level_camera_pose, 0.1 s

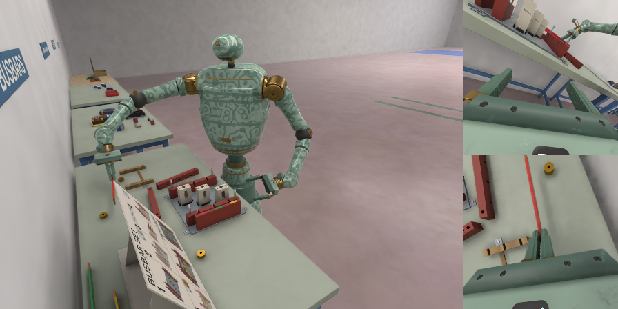R -575 602 1036, 21 85 -48, -91 0 -41, 5. L 86 706 1075, -97 7 -25, -26 -33 91, 110. Base. Camera 1532, -1 43 90, 100 2 0
R356651509521585452409500459005 L521677519403507475474467591110 B500500500

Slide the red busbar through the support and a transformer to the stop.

R365642512522585453409500458000
